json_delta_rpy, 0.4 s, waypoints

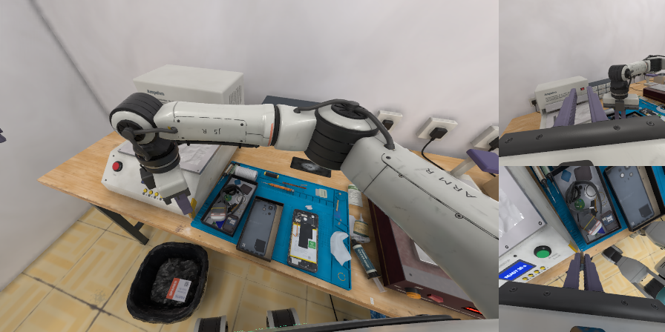R 394 140 97, 0 1 -100, -90 -44 -1, 9. L 377 345 354, 73 -68 1, -68 -73 0, 24. Base. Head -5 46. Camera 150 -7 488, 69 -6 -72, -9 -100 0

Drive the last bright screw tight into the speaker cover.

{"right": {"position": {"x": -2.0, "y": -2.1, "z": 32.6}, "grip": 0.00}}
